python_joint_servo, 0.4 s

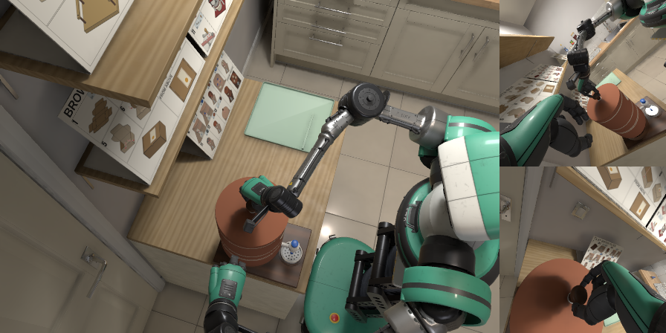R joints 107 2 -100 78 73 -95 107, 505 61 395, 0 0 -100, 84 -54 0, 19, tips 15 23 124, 16 69 125, 7 45 63, -10 42 56, -22 42 51. L joints 63 43 -11 76 99 -110 -59, 485 298 520, 19 -25 -95, -4 97 -26, 24, tips 15 -27 124, 23 -67 125, 6 -66 125, -10 -40 66, -22 -40 59. Torso joints 446. Base. Camera 382 484 1556, 13 -42 -90, -96 -29 0
right.servo_j([1.868, 0.037, -1.747, 1.370, 1.277, -1.664, 1.861])
right.gripper.move(0.019)
right.move_thumb(0.015, 0.023, 0.124)
right.move_index(0.016, 0.069, 0.125)
right.move_middle(0.007, 0.045, 0.063)
right.move_ring(-0.010, 0.042, 0.056)
right.move_little(-0.022, 0.042, 0.051)
left.servo_j([1.106, 0.757, -0.188, 1.332, 1.729, -1.916, -1.032])
left.gripper.move(0.024)
left.move_thumb(0.015, -0.027, 0.124)
left.move_index(0.023, -0.067, 0.125)
left.move_middle(0.006, -0.066, 0.125)
left.move_ring(-0.010, -0.040, 0.066)
left.move_little(-0.022, -0.040, 0.059)
torso.move(0.446)
base.move(0.000, 0.000, 0.000)

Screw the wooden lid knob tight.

right.servo_j([1.819, -0.054, -1.703, 1.218, 1.274, -1.822, 1.997])
right.gripper.move(0.020)
right.move_thumb(0.015, 0.022, 0.124)
right.move_index(0.016, 0.070, 0.125)
right.move_middle(0.007, 0.044, 0.064)
left.servo_j([1.106, 0.756, -0.188, 1.335, 1.730, -1.915, -1.030])
left.move_thumb(0.015, -0.028, 0.124)
left.move_little(-0.021, -0.040, 0.059)
